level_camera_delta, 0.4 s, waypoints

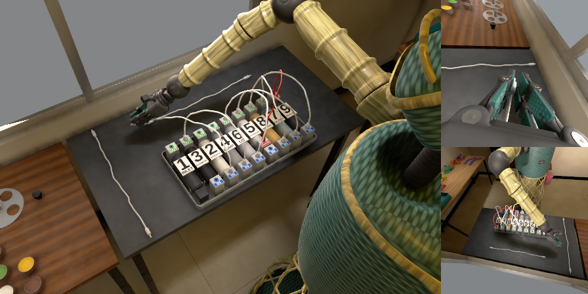R -306 1112 914, -74 66 -11, -16 -1 99, 12. Base. Camera 1295, 1 82 58, 100 -2 0

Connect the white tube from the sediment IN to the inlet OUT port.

R550490500515475447488 B500500500
